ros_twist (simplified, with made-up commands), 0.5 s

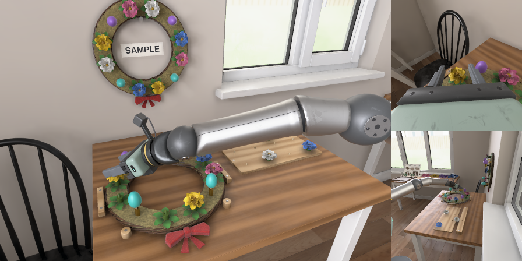R 918 278 87, 87 14 -47, 17 -99 1, 57. Base. Camera 483 645 454, 42 -79 -45, -88 -47 0

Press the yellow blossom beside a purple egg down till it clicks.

twist: {linear: {x: 0.000, y: 0.000, z: 0.000}, angular: {x: 0.00, y: 0.00, z: 0.00}}
gripper: {position: 0.000}
cmd_vel: {linear: {x: 0.000, y: 0.000}, angular: {z: 0.000}}
